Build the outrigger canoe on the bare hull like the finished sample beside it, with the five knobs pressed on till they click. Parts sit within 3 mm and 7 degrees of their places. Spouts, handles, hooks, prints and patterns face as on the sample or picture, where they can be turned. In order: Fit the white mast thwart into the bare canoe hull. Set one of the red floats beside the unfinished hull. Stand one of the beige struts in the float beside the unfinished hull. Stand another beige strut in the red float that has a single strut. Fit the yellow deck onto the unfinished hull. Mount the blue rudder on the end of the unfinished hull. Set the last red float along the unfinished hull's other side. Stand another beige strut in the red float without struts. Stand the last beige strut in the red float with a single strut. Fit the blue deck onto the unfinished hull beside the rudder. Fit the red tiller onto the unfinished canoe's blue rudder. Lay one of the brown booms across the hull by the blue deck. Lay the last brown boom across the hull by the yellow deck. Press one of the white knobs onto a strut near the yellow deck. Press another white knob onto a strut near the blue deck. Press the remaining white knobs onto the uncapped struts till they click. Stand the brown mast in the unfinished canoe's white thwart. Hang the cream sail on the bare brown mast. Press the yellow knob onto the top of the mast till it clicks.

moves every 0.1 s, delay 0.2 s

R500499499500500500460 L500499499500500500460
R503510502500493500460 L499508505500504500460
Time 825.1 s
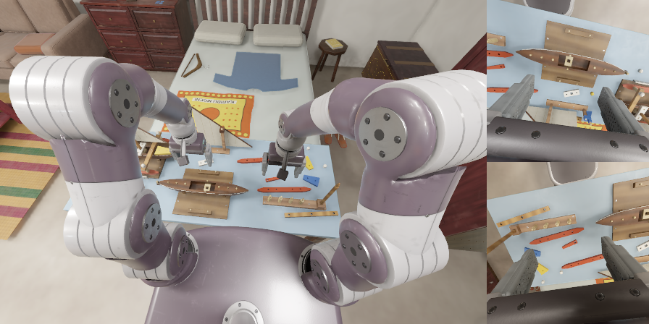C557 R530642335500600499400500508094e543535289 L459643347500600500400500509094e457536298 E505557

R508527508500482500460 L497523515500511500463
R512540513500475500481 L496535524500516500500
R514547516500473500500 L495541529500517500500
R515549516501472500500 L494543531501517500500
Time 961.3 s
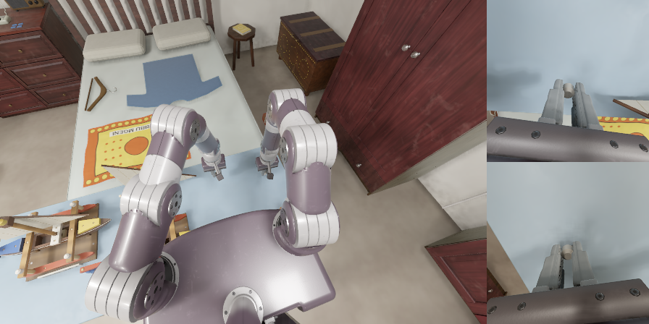C560 R526718365500600499403500475017e527593350 L468704356501600501402501481017e461583326 E482560

R500499499500500500500 L470480472499505501500
L477484479499505501500
L484488485499504500500
L492494491499503500500
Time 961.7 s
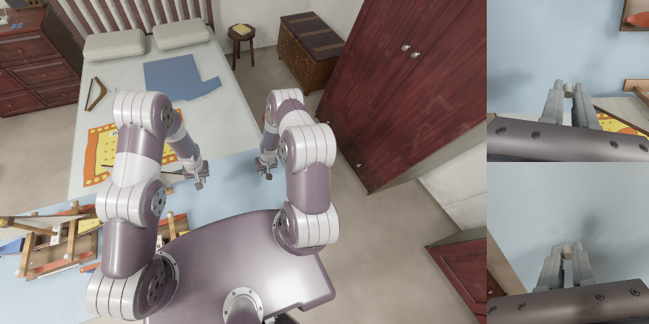C560 R525718364500600499403500476017e527593350 L453693342500600501401501489017e450568321 E482560

L497498497
hold
hold
hold
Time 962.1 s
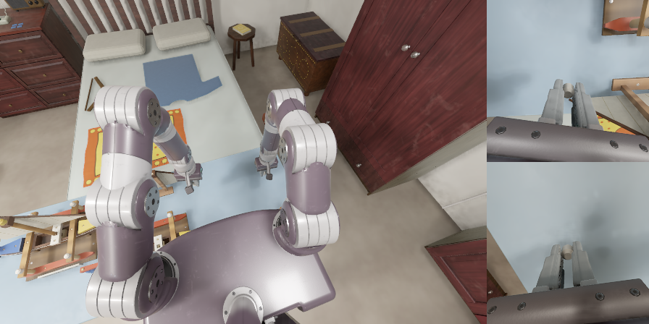C560 R525718364500600499403500476017e527593350 L449691339500600500400500492017e448567320 E482560

B495505506
B485512515
B474520525
B465528534
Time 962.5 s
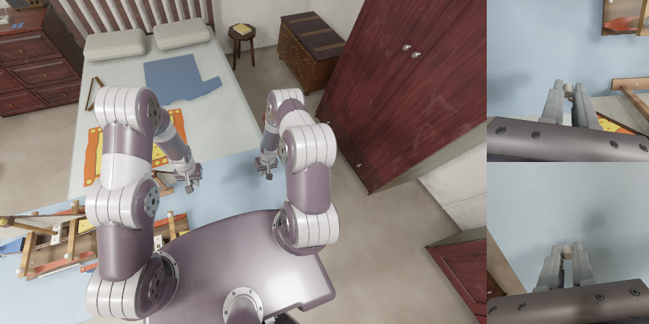C560 R525719364500600499403499476017e526593349 L449691339500600500400500492017e447567319 E482560

B459533541
B454536545
B452537547
B453537547
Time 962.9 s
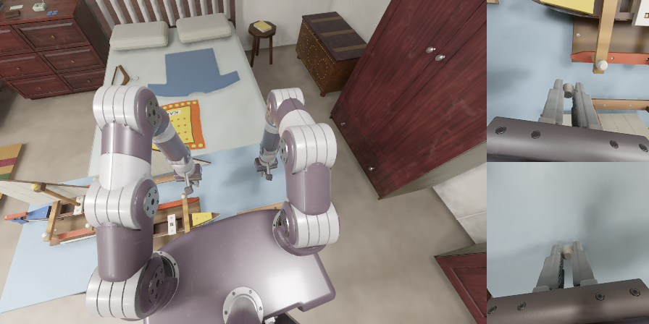C560 R525718364500600499403500476017e524592347 L449691339500600500400500492017e446566315 E482560

B456534544
B461530538
B469524530
R501500501 B479517521
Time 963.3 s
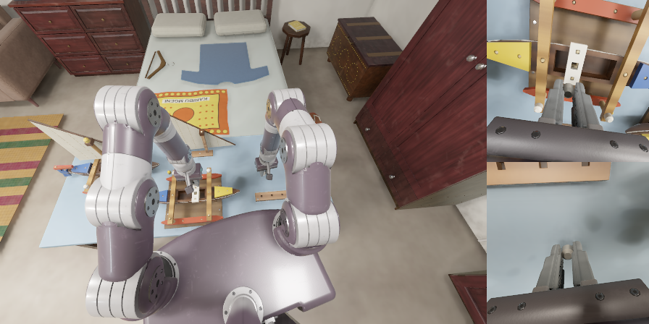C560 R525718364500600499403500476017e528593351 L450691340500600500400500492017e448567320 E482560

B490509511
hold
hold
hold
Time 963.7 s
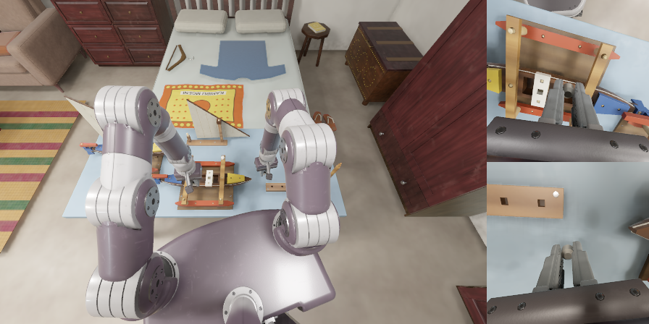C559 R525718366500600499403500476017e528593352 L450691341500600501400500492017e449567322 E482560

hold
hold
hold
hold
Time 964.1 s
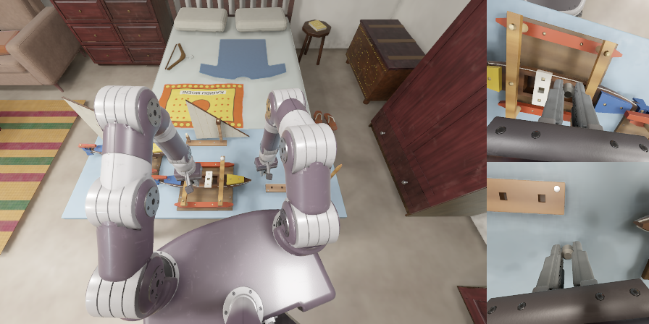C560 R525718364500600499403500476017e527593350 L449691339500600500400500492017e448566319 E482560

hold
R498485498500502500500 L489503489500501500500
R495470495500503500500 L478507478500503500500
R487463488500503500500 L473511473501503500500
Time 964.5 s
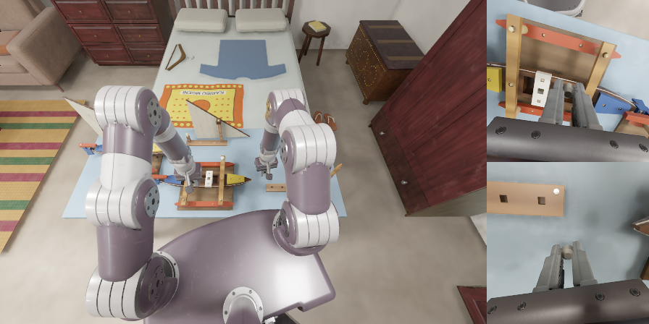C560 R525718364500600499403500476017e527590349 L449691339500600500400500492017e446567320 E482560

R478462482500504500500 L473514473500503500500
R470469476499504500500 L479515480500503500500
R464479472499504500500 L488514489500503500500
R461488470500504500500 L495508495
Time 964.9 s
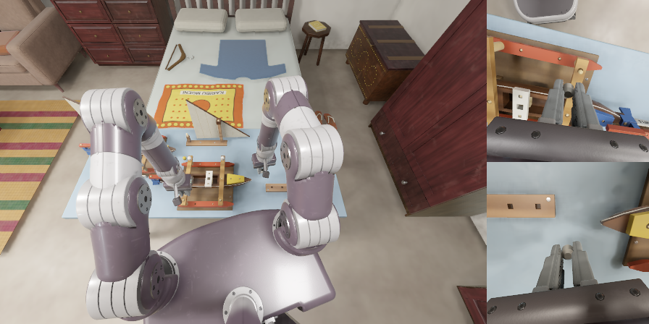C560 R520704360500600500402500481017e523579344 L439696329500600500400500496017e439569321 E482560

R460493469500503500500
R459495468499503500500
R459496467499504501500
R459497467500504501500e468498475
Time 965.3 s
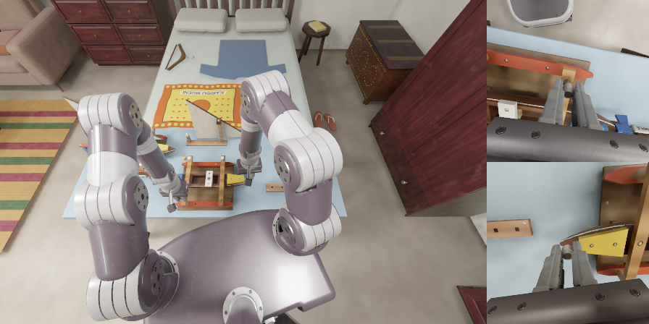C560 R501697346501600500401501487017e505571333 L435700326500600500400500499017e436573322 E482560

R460498468500504500500e469500473
R463500472500504500500e473502475
R469503475500504501500e477505480
R478507481500504501500e482508487
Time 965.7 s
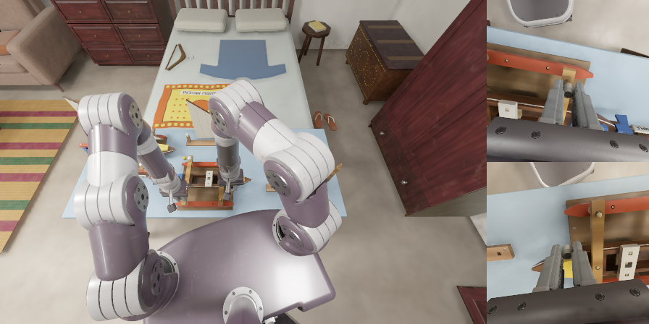C560 R486696334501600500400501492017e495571325 L436700327500600500400500499017e436573322 E482560

R486509488500503501500e488510493
R494506494
R499502498500501500500
hold
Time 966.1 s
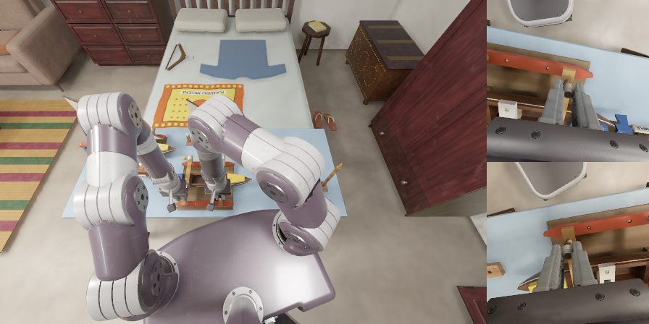C560 R476699326501600500400501498017e487573318 L436699327500600500400500499017e436572322 E482560

hold
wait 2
L501500500
R501499500 L502500500
hold
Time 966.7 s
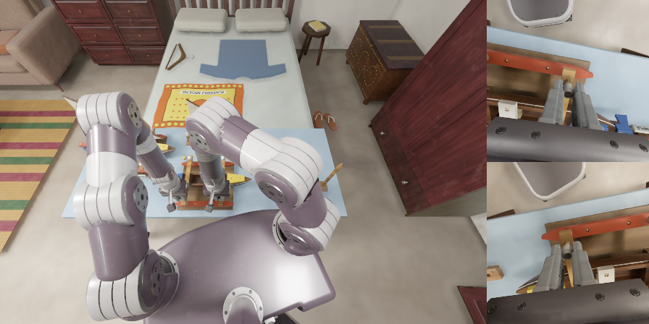C560 R476699326501600500400501499017e486574318 L436699327500600500400500499017e436572322 E482560

hold
R501500499
hold
R501501499 L501501499
R501504498 L501504498
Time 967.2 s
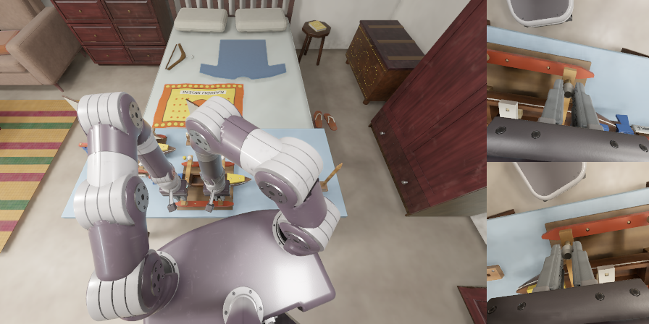C560 R476699326501600500400501499017e486574318 L436699327500600500400500499017e436572322 E482560

R501506498 L500505498
R500506498 L500505498
R500505499 L501504499
R501504499 L501504499
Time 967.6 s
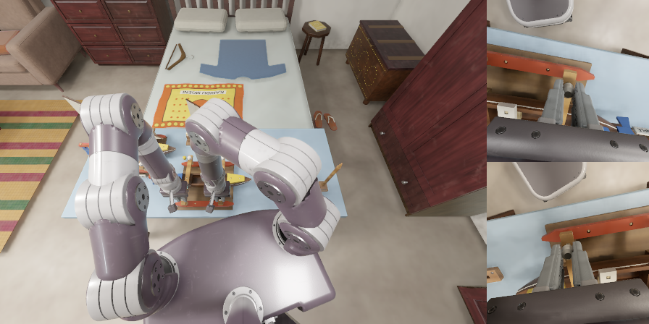C560 R476701326501600500400501499017e486575318 L436701326500600500400500499017e436574323 E482560

R501503499 L501503499
hold
hold
hold
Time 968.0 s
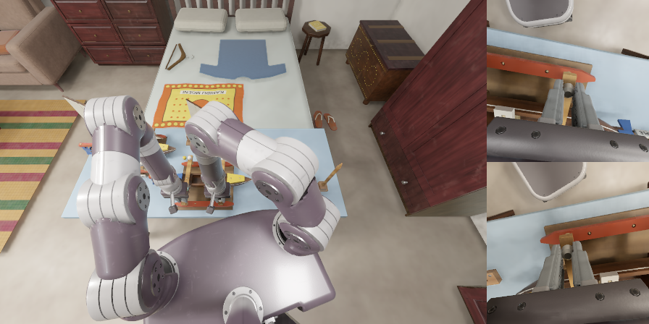C560 R476703325501600500400501499017e485577319 L436703326500600500400500499017e436576324 E482560

R501504499 L500504499
R501510499 L500510499
R501514499 L500513499
R502518499 L500516499
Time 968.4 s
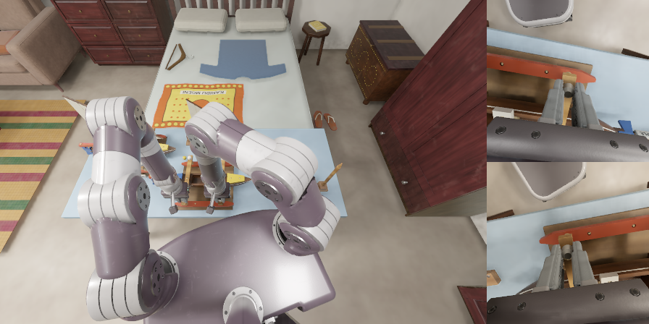C560 R475704326501600500400501499017e484578319 L436704327500600500400500499017e435577325 E482560

R502519499499500500500 L500517499
R498501503500500500500 L498501503500500500500
hold
hold
